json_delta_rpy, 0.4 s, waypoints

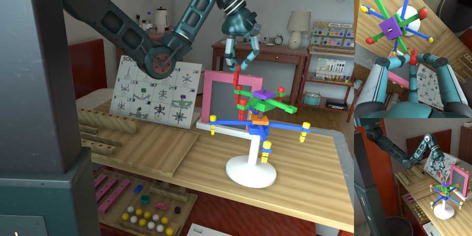R 286 -460 1145, 7 -8 -99, 23 97 -6, 15, tips 0 -16 151, 14 8 151, -13 8 151. Base. Camera -529 -294 1340, 91 1 -42, 3 -100 3

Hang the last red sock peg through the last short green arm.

{"arm": {"position": {"x": -64.0, "y": -79.9, "z": 12.5}, "rotation": {"roll": 1.7, "pitch": -0.6, "yaw": -4.9}, "grip": 0.00, "thumb": {"thumb_x": 0.0, "thumb_y": 9.5, "thumb_z": -4.5}, "index": {"index_x": -12.0, "index_y": -8.5, "index_z": -7.0}, "middle": {"middle_x": 11.0, "middle_y": -7.5, "middle_z": -6.0}}}
